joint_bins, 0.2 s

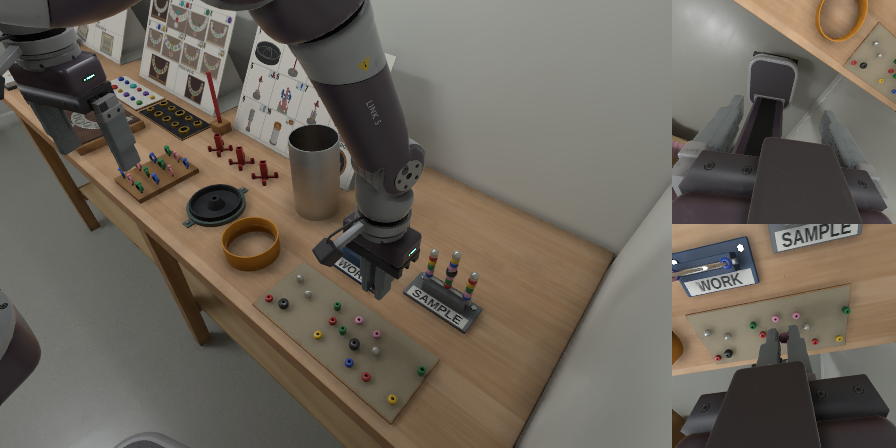R joints 35 46 28 81 -1 25 -14, 407 -435 111, -1 -1 -100, -34 -94 1, 13. L joints -40 24 7 110 0 39 40, 347 -53 293, 0 0 -100, 0 -100 0, 94. Torso joints 870. Base. Camera 50 -519 592, 66 27 -70, 37 -93 -1

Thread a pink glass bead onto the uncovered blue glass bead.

112 136 117 113 128 147 144 27 128 128 128 128 128 128 128 255 128 128 128 128
